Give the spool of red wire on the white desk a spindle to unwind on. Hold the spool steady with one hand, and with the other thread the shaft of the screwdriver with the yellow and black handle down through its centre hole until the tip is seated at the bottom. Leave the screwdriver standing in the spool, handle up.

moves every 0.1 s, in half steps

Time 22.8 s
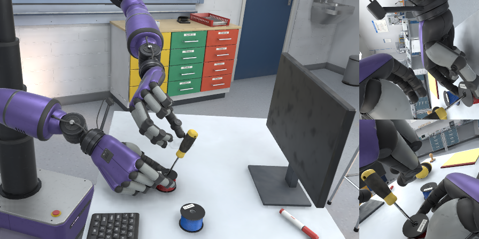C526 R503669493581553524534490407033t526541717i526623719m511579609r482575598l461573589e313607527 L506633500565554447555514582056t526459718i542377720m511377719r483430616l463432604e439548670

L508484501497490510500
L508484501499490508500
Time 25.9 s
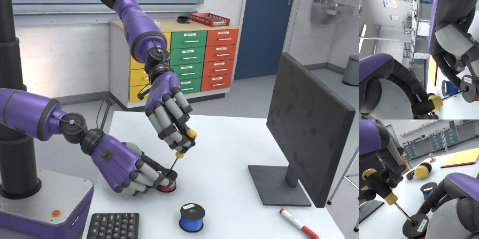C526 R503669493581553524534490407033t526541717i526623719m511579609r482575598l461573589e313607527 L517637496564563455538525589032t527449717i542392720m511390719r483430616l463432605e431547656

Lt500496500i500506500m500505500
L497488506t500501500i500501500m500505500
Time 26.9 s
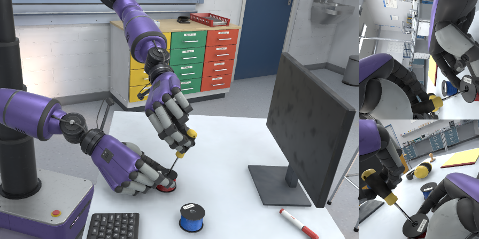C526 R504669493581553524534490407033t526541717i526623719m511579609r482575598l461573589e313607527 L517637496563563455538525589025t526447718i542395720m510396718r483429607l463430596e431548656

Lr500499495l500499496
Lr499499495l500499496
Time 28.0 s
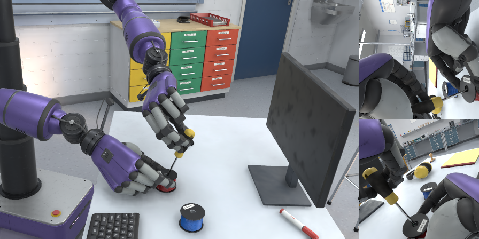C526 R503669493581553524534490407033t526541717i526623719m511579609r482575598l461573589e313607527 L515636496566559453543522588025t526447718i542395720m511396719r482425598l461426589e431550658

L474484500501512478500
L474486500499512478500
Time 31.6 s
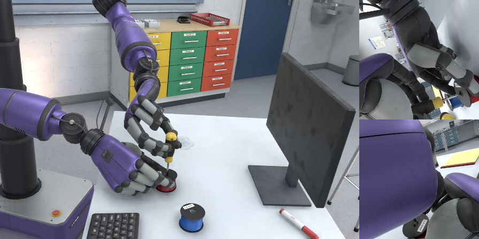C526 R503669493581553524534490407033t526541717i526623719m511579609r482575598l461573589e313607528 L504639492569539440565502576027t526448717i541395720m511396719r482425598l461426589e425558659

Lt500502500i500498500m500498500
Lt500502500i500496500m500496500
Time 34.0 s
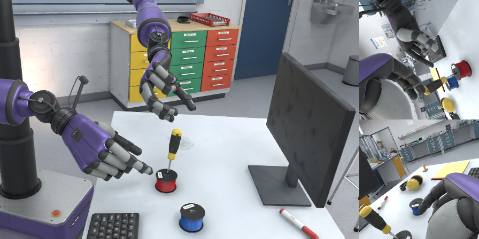C526 R482648486581554523533490406069t526516717i526647719m511576630r483570616l462568604e289604511 L512623529569539440565502576076t526469718i542367719m511367719r482430616l462432604e449548705

R458450490 L503494506
R467458493
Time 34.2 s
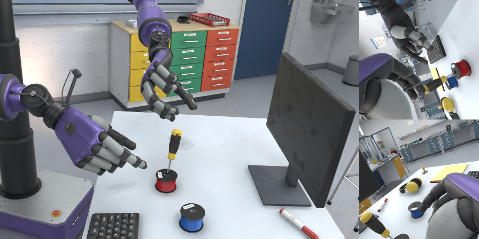C526 R477643485581554523533490406069t526516717i526647719m511576630r483570616l462568604e283602506 L513623529569539440565502576076t526469718i542367719m511367719r482430616l462432604e449548706

R473466492
R485480496
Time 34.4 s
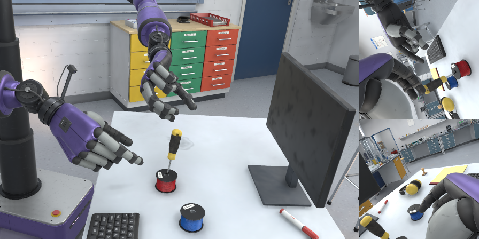C526 R475640484581554523534490406069t526516717i526647719m511576630r483570616l462568604e280601504 L512623529569539440565502576076t526469718i542367719m511367719r482430616l462432604e449548706

hold
R500500502
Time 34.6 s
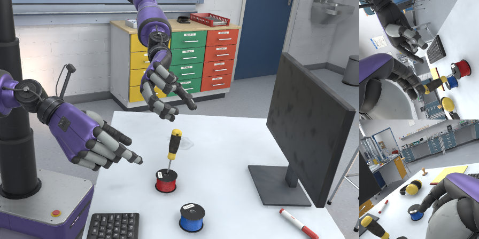C526 R475640484581553524534490407069t526516717i526647719m511576630r483570616l462568604e280600503 L512623529570539440565502576076t526469718i542367719m511367719r482430616l462432604e449548706

hold
L495492507
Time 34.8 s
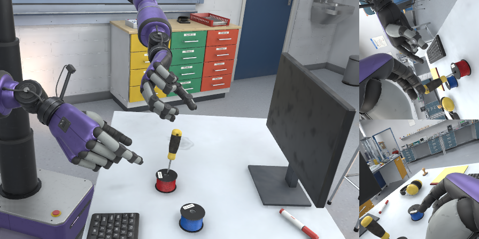C526 R475640484581553524534490407069t526516717i526647719m511576630r483570616l462568604e280600503 L513623529569539440565502576076t526469718i542367719m511367719r482430616l462432604e449548706

L488482530
L483472555
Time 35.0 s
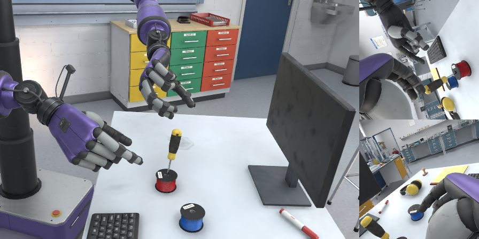C526 R475640484581553524534490407069t526516717i526647719m511576630r483570616l462568604e280600503 L511621533570539440564502576076t526469718i542367720m511367719r482430616l462432604e450547709

L482466571
L481466569
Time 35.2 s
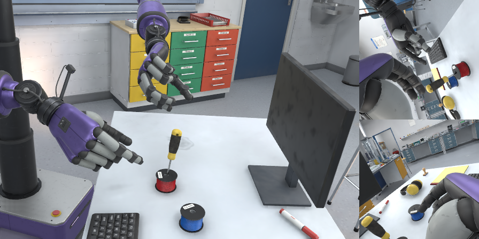C526 R475640484581553524534490407069t526516717i526647719m511576630r483570616l462568604e280600503 L509618541570539440564502576076t526469718i542367720m511367719r482430616l462432604e452543717

R496498501 L484470559
L488478542
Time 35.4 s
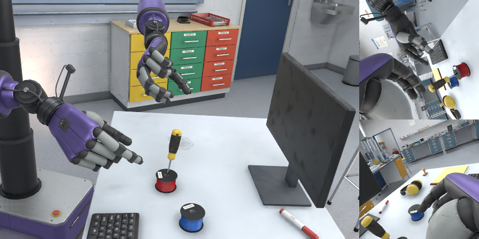C526 R475640484581553524534490407069t526516717i526647719m511576630r483570616l462568604e280600503 L507615547570539440565502576076t526469718i542367720m511367719r482430616l462432604e453541725

L493488523
hold
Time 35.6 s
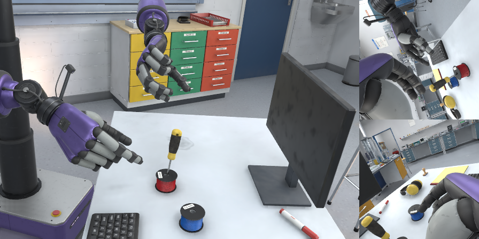C526 R475640484581553524534490407069t526516717i526647719m511576630r483570616l462568604e279600503 L507614549570539440565502576076t526469718i542367720m511367719r482430616l462432604e454539728

hold
hold
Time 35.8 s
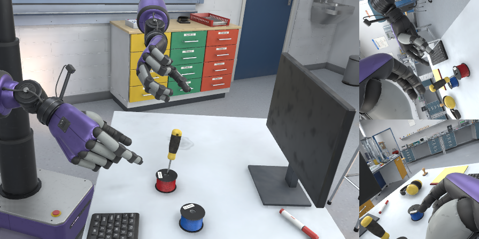C526 R475640484581553524534490407069t526516717i526647719m511576630r483570616l462568604e279600503 L507614548569539440565502576076t526469718i542367720m511367719r482430616l462432604e454539728

hold
hold
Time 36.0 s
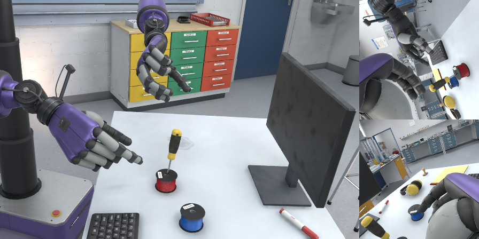C526 R475640484581553524534490407069t526516717i526647719m511576630r483570616l462568604e279600503 L507614549570539440565502576076t526469718i542367720m511367719r482430616l462432604e454539728

hold
hold
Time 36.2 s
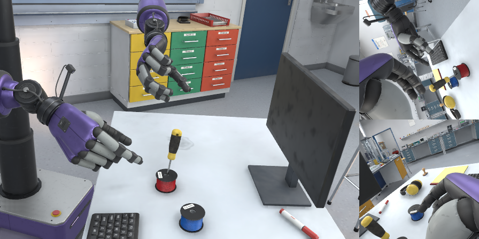C526 R475640484581553524534490407069t526516717i526647719m511576630r483570616l462568604e279600503 L507614549570539440565502576076t526469718i542367720m511367719r482430616l462432604e454539728

hold
hold
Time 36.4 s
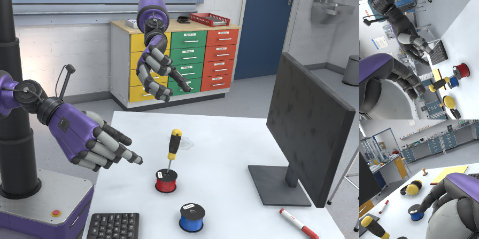C526 R475640484581553524534490407069t526516717i526647719m511576630r483570616l462568604e279600503 L507614549570539440565502576076t526469718i542367720m511367719r482430616l462432604e454539728

hold
hold
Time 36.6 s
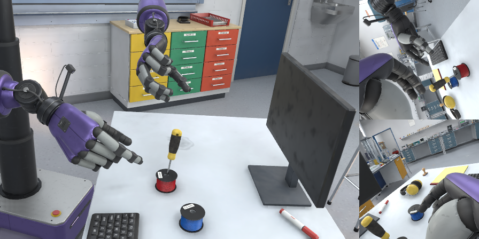C526 R475640484581553524534490407069t526516717i526647719m511576630r483570616l462568604e279600503 L507614549570539440565502576076t526469718i542367720m511367719r482430616l462432604e454539728

hold
hold
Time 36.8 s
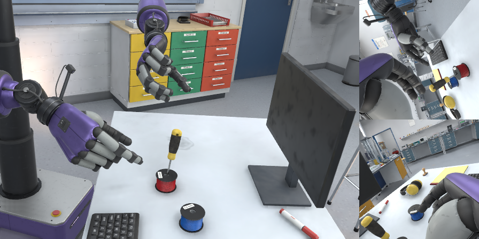C526 R475640484581553524534490407069t526516717i526647719m511576630r483570616l462568604e279600503 L507614549570539440565502576076t526469718i542367720m511367719r482430616l462432604e454539728

done
